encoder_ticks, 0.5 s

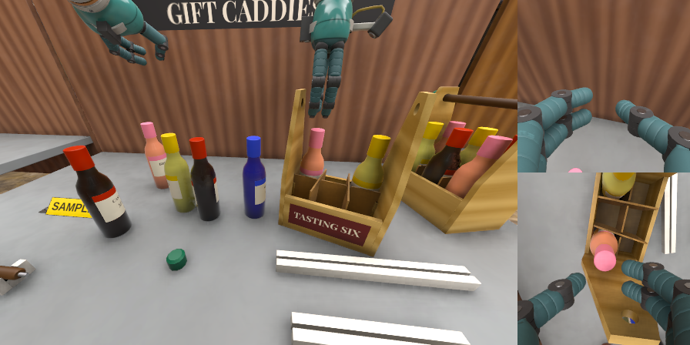R joints 102 40 -79 69 101 -91 -120, 551 -102 237, -2 0 -100, -98 18 2, 34, tips 0 -26 145, 12 25 146, -12 25 147. L joints 91 71 -79 107 -149 60 -4, 659 262 331, 91 9 -41, 10 -99 0, 22, tips 0 20 145, 12 -19 147, -12 -19 146. Torso joints 482. Base. Head 2 29. Camera 199 3 284, 88 2 -48, 3 -100 0
3204,2502,1148,2829,3192,1017,685,34,0,-26,145,12,25,146,-12,25,147,3084,2854,1146,3264,347,2734,1997,22,0,20,145,12,-19,147,-12,-19,146,482,0,0,2048,2066,2374

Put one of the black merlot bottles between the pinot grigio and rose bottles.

3248,2580,1164,2990,3236,1000,792,57,0,-37,145,12,37,146,-12,36,147,3086,2855,1147,3266,348,2735,1997,22,0,20,145,12,-19,147,-12,-19,146,482,0,0,2048,2065,2374
